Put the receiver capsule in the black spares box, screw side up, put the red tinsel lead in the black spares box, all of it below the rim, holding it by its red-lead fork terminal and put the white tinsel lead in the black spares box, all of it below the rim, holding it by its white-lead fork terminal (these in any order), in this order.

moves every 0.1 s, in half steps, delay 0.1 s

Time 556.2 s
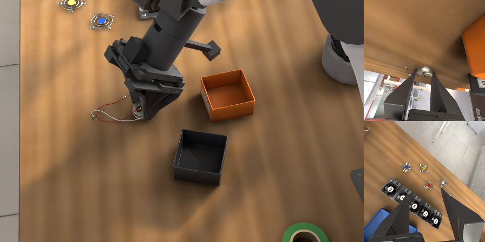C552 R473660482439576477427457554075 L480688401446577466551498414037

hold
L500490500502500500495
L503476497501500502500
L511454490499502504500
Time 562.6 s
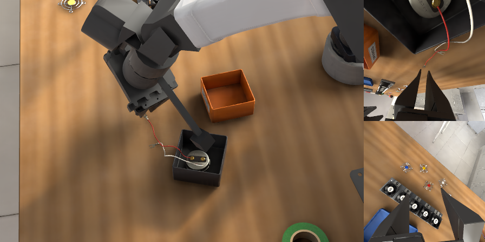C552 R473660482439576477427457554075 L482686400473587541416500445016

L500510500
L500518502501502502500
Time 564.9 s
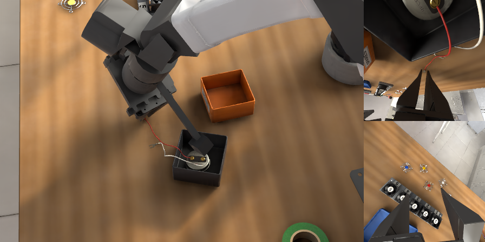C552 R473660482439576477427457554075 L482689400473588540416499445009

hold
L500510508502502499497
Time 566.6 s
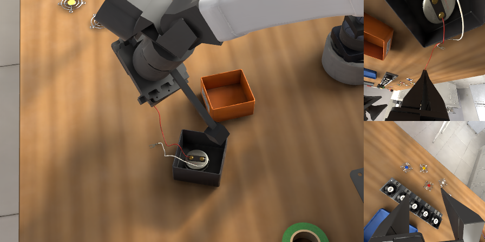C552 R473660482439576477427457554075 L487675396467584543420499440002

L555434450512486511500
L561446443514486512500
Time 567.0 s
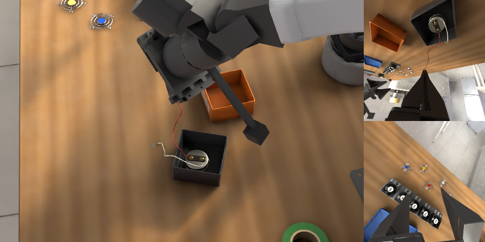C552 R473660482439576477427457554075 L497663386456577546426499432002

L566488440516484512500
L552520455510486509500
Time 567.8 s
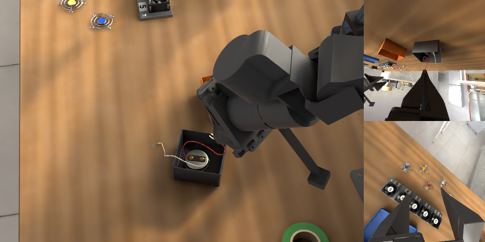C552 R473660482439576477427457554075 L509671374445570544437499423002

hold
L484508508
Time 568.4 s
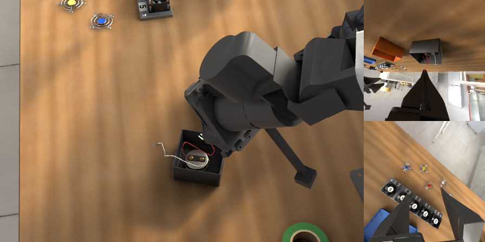C552 R473660482439576477427457554075 L503674378445571544437499422002

L481546510499500498500
L495546503
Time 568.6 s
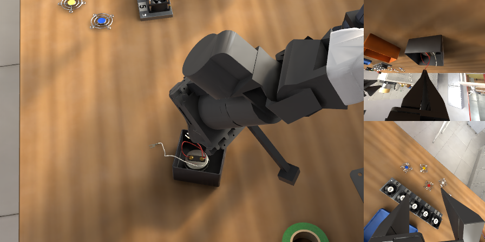C552 R473660482439576477427457554075 L500678380445571543437499422002

L500538502
L500522500
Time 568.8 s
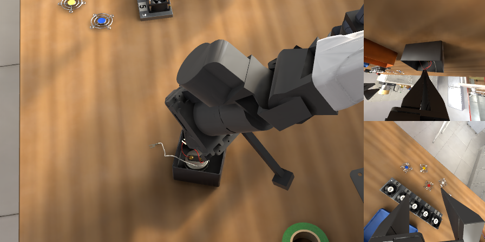C552 R473660482439576477427457554075 L500682380445572543437499422002

hold
hold
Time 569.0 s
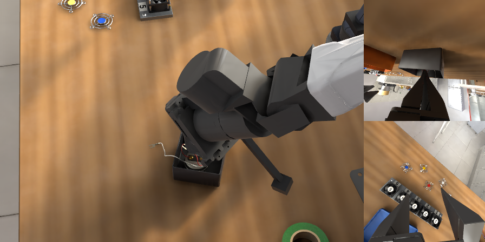C552 R473660482439576477427457554075 L500684380445572543437499422002

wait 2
L500502500500500500510
hold
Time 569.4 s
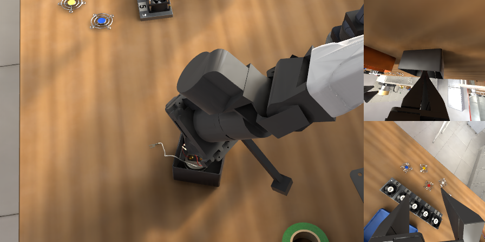C552 R473660482439576477427457554075 L500684380445572543437499422002

hold
hold
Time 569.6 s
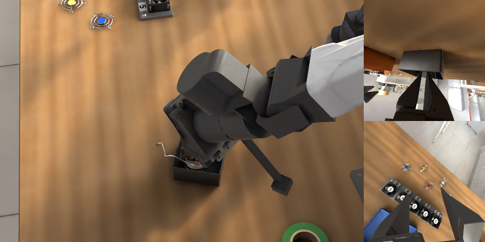C552 R473660482439576477427457554075 L500684380445572543437499422012

L500490500
L500470502
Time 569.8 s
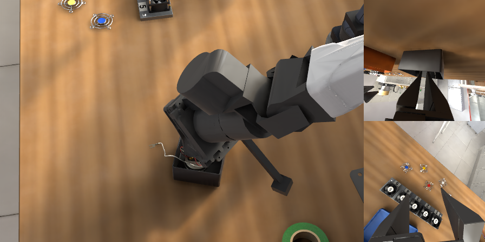C552 R473660482439576477427457554075 L500684380445572543437499422012

L495454503500498500500
L490452506500492500500
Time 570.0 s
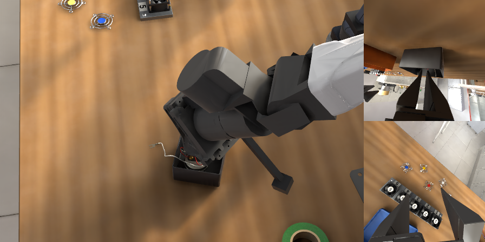C552 R473660482439576477427457554075 L500681380445572543437499422012

L486462509499484498500
L484476508497472495500
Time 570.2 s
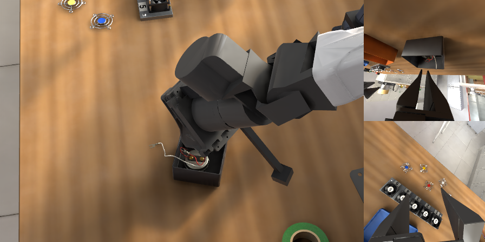C552 R473660482439576477427457554075 L499676381444572542440499420012

L482488506498462493503
L482496506498458493500
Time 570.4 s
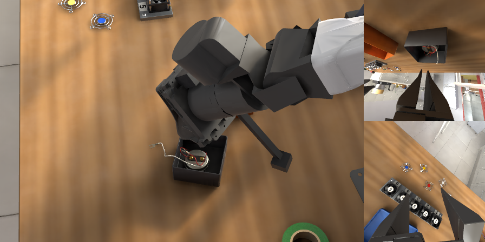C552 R473660482439576477427457554075 L497674381442573535448499415012

L479498509498458493500
L479500509498458493500
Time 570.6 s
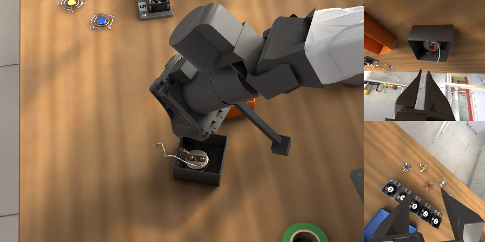C552 R473660482439576477427457554075 L495674382439575526460499408015

L479502509498458493500
L482506508498458491500
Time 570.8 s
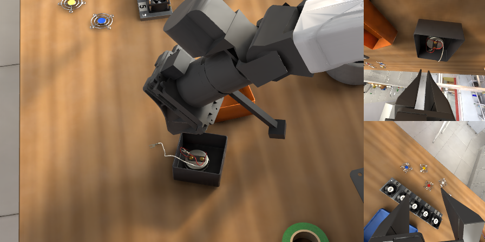C552 R473660482439576477427457554075 L493674383438576517473499404015

L482508506498458493500
L485510504498456493500
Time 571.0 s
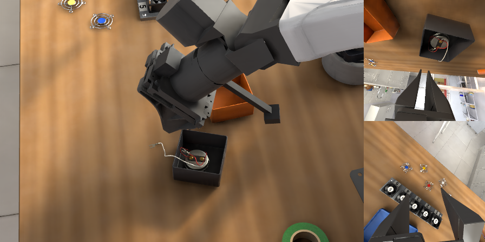C552 R473660482439576477427457554075 L491674384438578508486499401015

L484520506498460489500
L481536510502464484500
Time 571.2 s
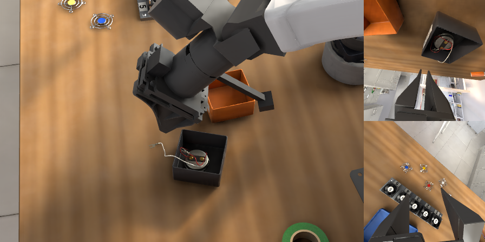C552 R473660482439576477427457554075 L490675384439579499500499400015

L479548509502470482500
L484550506502476482500
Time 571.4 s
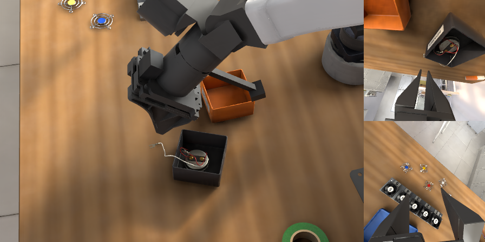C552 R473660482439576477427457554075 L488679385444583493511499401015

L489540503501484486500
L496522501
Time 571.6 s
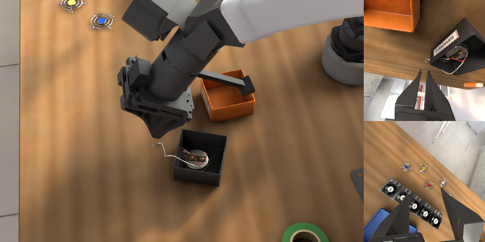C552 R473660482439576477427457554075 L486684386450586489518499402015

hold
L500502500
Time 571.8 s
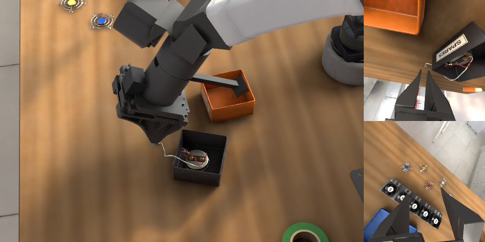C552 R473660482439576477427457554075 L486685386451587489520498402015

hold
L500506500
L498514500
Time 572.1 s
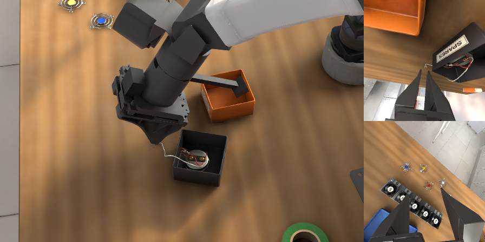C552 R473660482439576477427457554075 L486686386452587488520498402015

L498518500
L500518500
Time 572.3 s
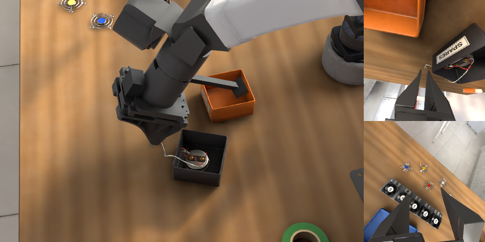C552 R473660482439576477427457554075 L486687386452587488520498402015

L500512500
hold
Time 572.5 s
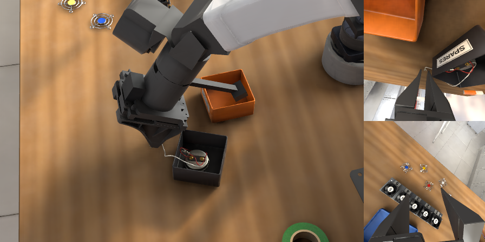C552 R473660482439576477427457554075 L486689386452587488520498402015

L500504500500500500495
hold
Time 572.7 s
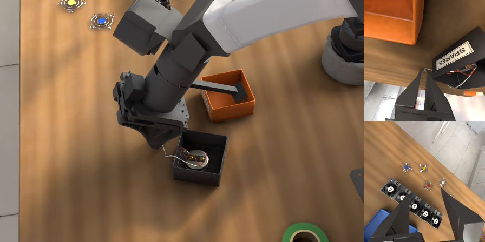C552 R473660482439576477427457554075 L486689386452587488520498402015

L500504502502500500497
hold
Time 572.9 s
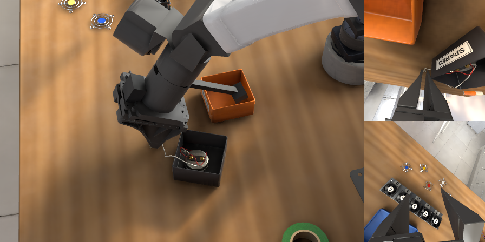C552 R473660482439576477427457554075 L486689385452587488520498402004

L500504502500500498497
hold
